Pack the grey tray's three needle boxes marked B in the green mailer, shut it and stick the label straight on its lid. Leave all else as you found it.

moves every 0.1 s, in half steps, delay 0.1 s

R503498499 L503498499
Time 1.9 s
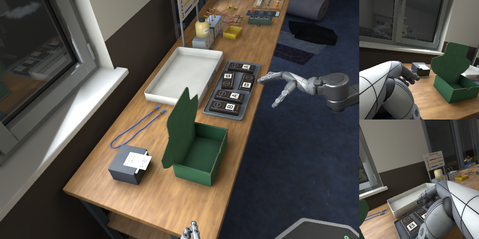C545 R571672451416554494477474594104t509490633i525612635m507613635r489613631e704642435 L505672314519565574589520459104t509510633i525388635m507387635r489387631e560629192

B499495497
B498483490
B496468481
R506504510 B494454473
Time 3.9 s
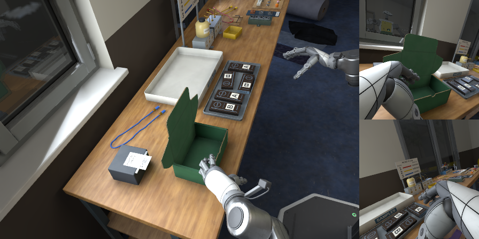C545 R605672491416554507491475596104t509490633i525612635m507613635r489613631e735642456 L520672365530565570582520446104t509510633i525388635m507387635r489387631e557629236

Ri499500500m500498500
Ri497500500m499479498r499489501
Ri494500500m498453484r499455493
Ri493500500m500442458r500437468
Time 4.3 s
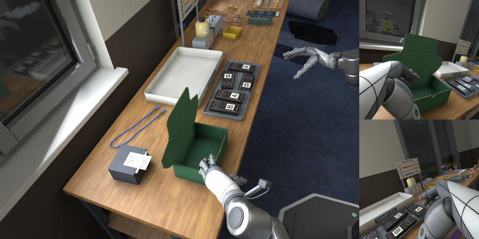C545 R605672491416554507491475596099t509490633i523612635m506598634r488605632e735642456 L520672365530565570582520446104t509510633i525388635m507387635r489387631e557629236

Rm501460454r501448444
Rm502484468r502477451
hold
Rm500499493r500500492
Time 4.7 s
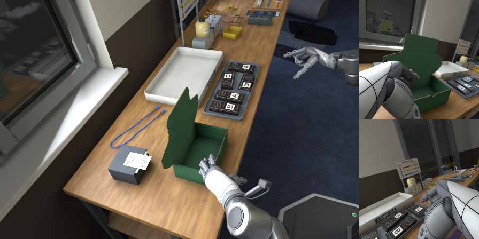C545 R605672491416554507491475596073t509490633i517611635m506547586r489543576e735642456 L520672365530565570582520446104t509510633i525388635m507387635r489387631e557629236

hold
Rm500500497 Lt501495501i500497499m500499500
Lt504473505i501484493m500490499r500496499
Lt511435500i503469481m499475495r498487496
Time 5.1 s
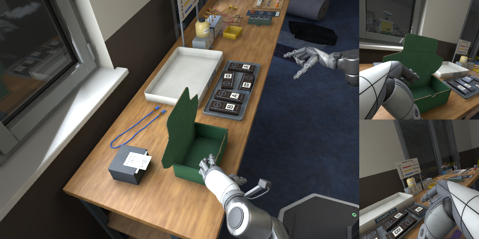C545 R605672491416554507491475596073t509490633i517611635m506547581r489543572e735642456 L520672365530565570582520446104t509506634i525385634m507387635r489387631e557629236

Lt517408479i503465474m499463487r495468484
Lt517417465i503475479m498461478r494468482
Lt511450470i501488488m499479486r495473480
Li501495494m499490490r497490491
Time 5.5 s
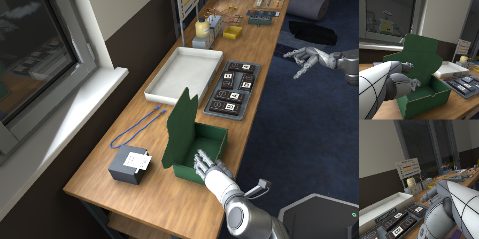C545 R605672491416554507491475596073t509490633i517611635m507547580r489543572e735642456 L520672365530565570582520446046t527409614i528350611m505342618r483352615e557629236

Lt502492492i501497496m500498498
Lt500501500i502505505m500523515r500513511
Lt499507500i503514512m500586518r504566522
Lt498514500i502525517m501613476r507606491
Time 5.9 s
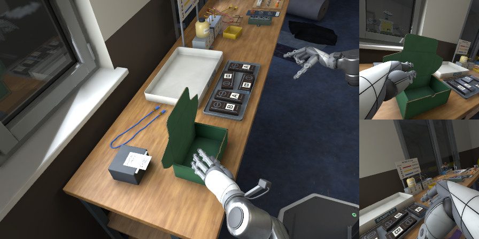C545 R605672491416554507491475596073t509490633i517611635m507547580r489543572e735642456 L520672365530565570582520446028t530398604i530353614m505354626r482355617e557629236

Lt498515498i502520512m501584437r507592444
Lt498510500i500513507m501531442r504543438
Lt499506501i500508503r501506466
Lt500502500
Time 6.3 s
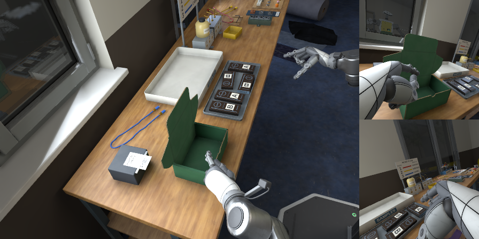C545 R605672491416554507491475596073t509490633i517611635m507547580r489543572e735642456 L520672365530565570582520446000t528413602i532377629m506457574r489461571e557629236

Rt500502501i499500500 Lr500499495
R474504489496506495500t501506501i500496501 L496498488501496498500t500501501m500500497
R433514476490516485500t502509501i500493501 L487496471501490494500t500501500
R402522465486522477500t502510500i500491500e359618572 L478498459502488489500
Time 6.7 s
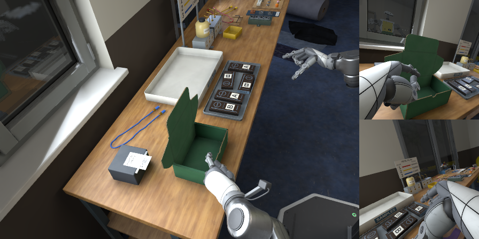C545 R601673490418556508493477597069t509493634i516608636m507547580r489543572e733644458 L519672363529564571583520448000t527414602i531381631m505457571r489459564e557629236

R393526457485524475500i500490499e324638549 L474498457500486488500
R391524456483524474500i500490499e300638518 L474498457500486488500
R393522457484524472500t501502499i500496500e287624494 L477496456502486489500
R395522458484524472500t501505500i500495500e284600476 L478496454502486489500
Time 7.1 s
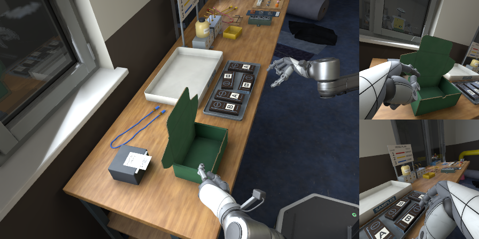C545 R580679482430570514508487599053t511502634i517594635m507547580r489543572e700670467 L514671355528562574589513456000t527414602i531381631m505457571r489459564e561625232

R395522458485524475500e290582442 L478496454502484489500
R393522462484524476500t501504500e298568401 L479496457502484489500
R393522462483524474500t501504500e309546379 L479496457501486491500
R394524460483524474500t501504500e321514402 L477496456499486490500
